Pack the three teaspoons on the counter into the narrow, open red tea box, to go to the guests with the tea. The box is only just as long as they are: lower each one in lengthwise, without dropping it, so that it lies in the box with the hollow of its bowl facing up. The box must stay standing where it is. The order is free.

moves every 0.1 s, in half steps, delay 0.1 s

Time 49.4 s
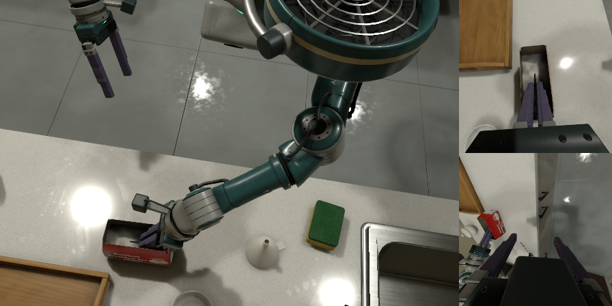C560 R455696404526589462526531591080e448659479 L471726327451587506511500599006e546654349

L501500498500500500507
L500500500500500500500
hold
hold
L500500500
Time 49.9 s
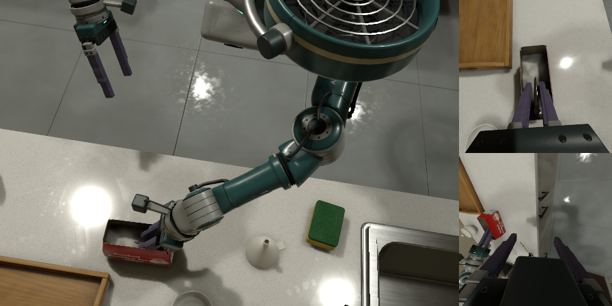C560 R455696404526589462526531591080e448659479 L471726327451587506511500599016e546654349

L500498500
L502486500
L506472499
L508454498
L510442500
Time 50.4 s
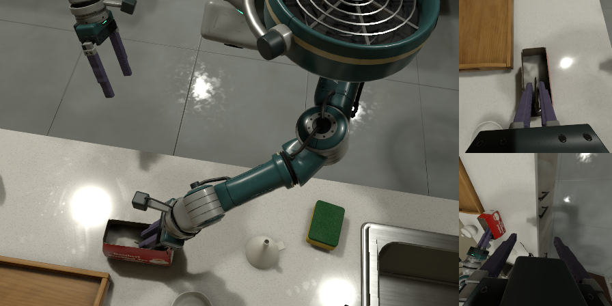C560 R455696404526589462526531591080e448659479 L471722327451587506511500599013e548653348

L508444500
L508456498e515470492
L506470499
L504478499
L502490501
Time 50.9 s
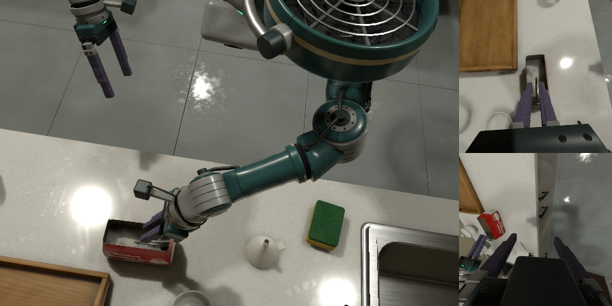C560 R455696404526589462527531591080e448659479 L473711327451587506511500599013e552646345

hold
hold
L508492506501500506515
L518486514502500516500
L532490523502500526500
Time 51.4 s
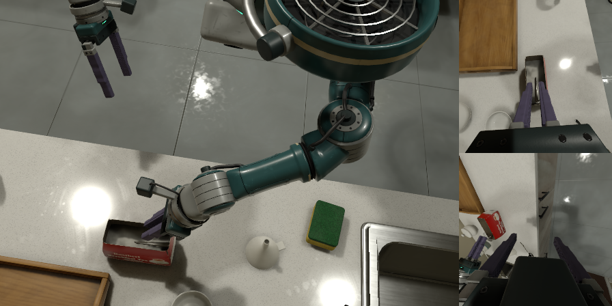C560 R454696404526589462526531591080e448659479 L474709328449586506511500599013e554645345

L542500531503500532500
L552506539506500536500
L560510544507500537500
L561514543504498534500
L560516544503494530500
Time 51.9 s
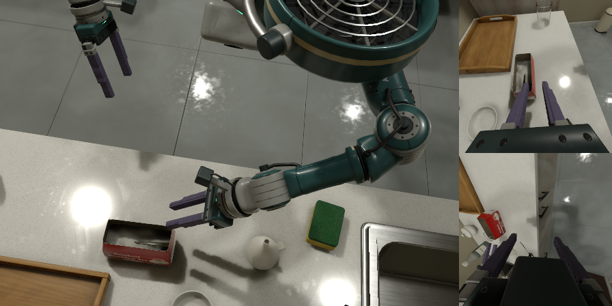C560 R455696404526589462526531591080e448659479 L486709336427567508511500599028e577647346

L557520540503486522500
L558524538501476514500
L558524538500468508500
L556524538499464504500
L553524535500462500500
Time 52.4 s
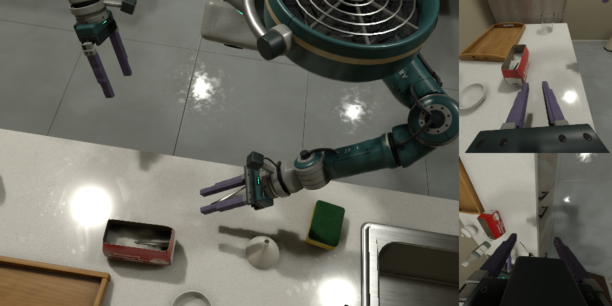C560 R455696404526589462526531591080e448659479 L501715346417556494492500600028e593646352

L553524533500462498500
L551524533500462500500
L550526538500464500500
L544524539500468500500e482532494
L537520535500476500500e476532493
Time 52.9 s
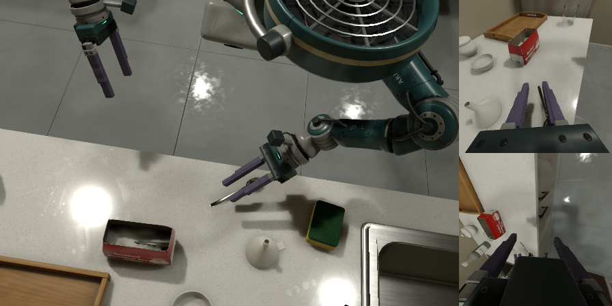C560 R455696404526589462526531591080e448659479 L514721355424556468461500592028e595648353

L527514529500484500500
L517510521500490500500
L508506515
hold
L500502502
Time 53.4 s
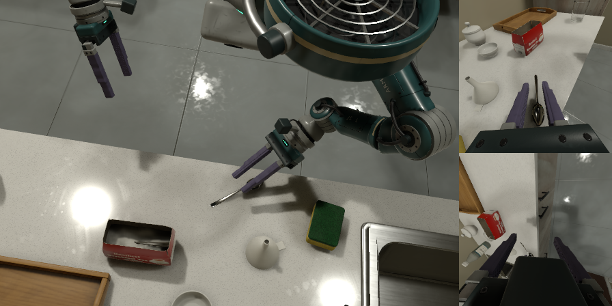C560 R455696404526589462526531591080e448659479 L520724361427556460452500588028e591655353

hold
hold
L493518496
L486534491
L481544488
L483540490
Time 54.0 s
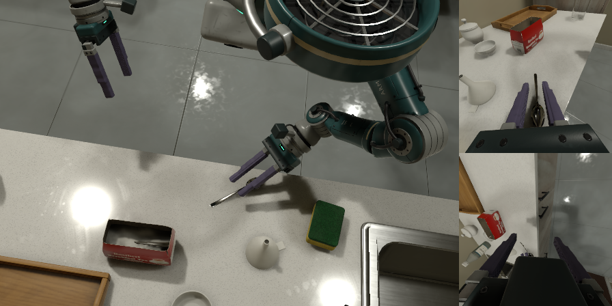C560 R455696404526589462527531591080e448659479 L518728360427556460452500588028e589657352

L486532493
L491522496
L495512497
hold
hold
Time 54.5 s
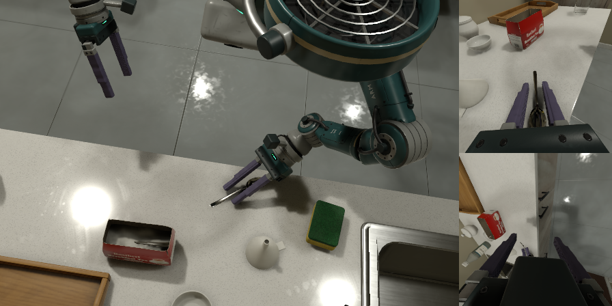C560 R455696404526589462526531591080e448659479 L515735358427556460452500588028e584662352

hold
L500498500500500500472
hold
L500500500
hold
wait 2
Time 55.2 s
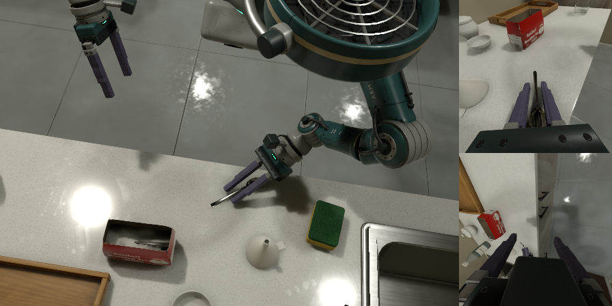C560 R455696404526589462526531591080e448659479 L515734358427556460452500588018e584662352

hold
hold
L498492499500502500500
L495476497500504500500
L488460493500512500500
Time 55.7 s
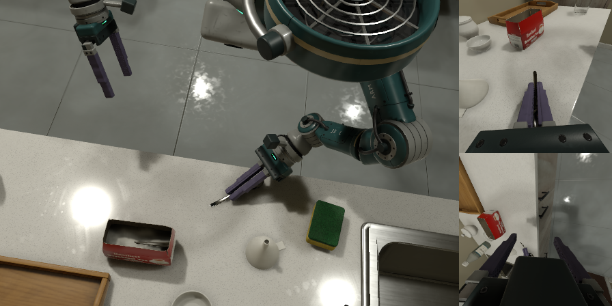C560 R455696404526589462526531591080e448659479 L515734358427556460452500588006e584662352

L477448489500524500500
L468444485500534500500
L463448484500540500500
L463458484500540502500
L461462482500542502500
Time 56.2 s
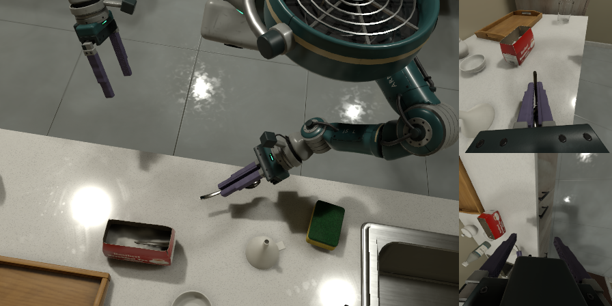C560 R455696404526589462527531591080e448659479 L509722356421557477472500596006e592650352

L468470485500536500500
L477478489500524500500
L484486493500514500500
L486490495500512502500
L486490495500512500500
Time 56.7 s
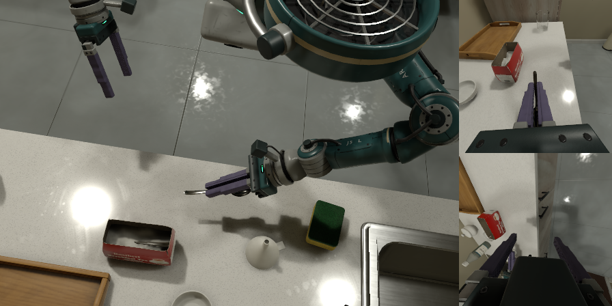C560 R455696404526589462527531591080e448659479 L502716352417556497496500600006e594646352

L488494493500510498500
L488494493500510498500
L486490491500510500500e494506499
L476484485500510502500e491512498
L463480476500508500500e482514494
